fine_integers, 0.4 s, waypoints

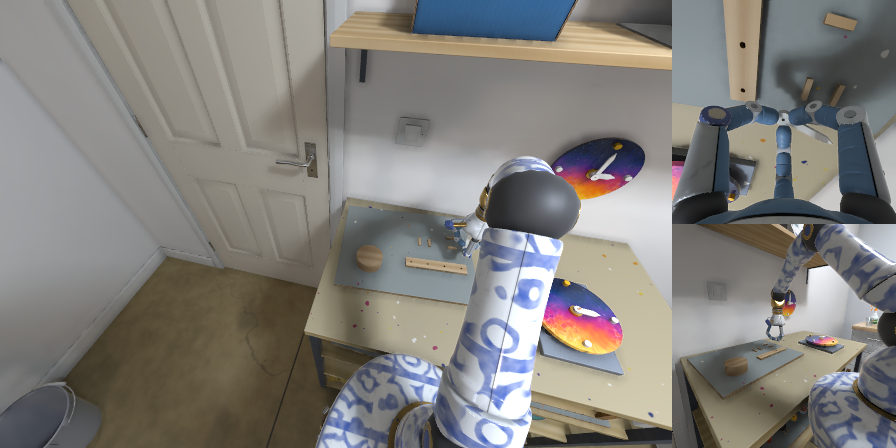R 573 -99 52, 0 -1 -100, 97 -23 0, 13, tips 0 -15 133, 13 7 132, -12 7 133. Base. Camera 17 171 686, 65 17 -74, 25 -97 0
57269,-9946,5173,24629,19396,-15,1323,0,-1512,13262,1265,713,13222,-1238,695,13280,0,0,0

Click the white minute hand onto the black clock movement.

53213,-18028,7132,23971,20199,24,0,0,-712,12762,268,122,12538,-232,110,12581,0,4,2
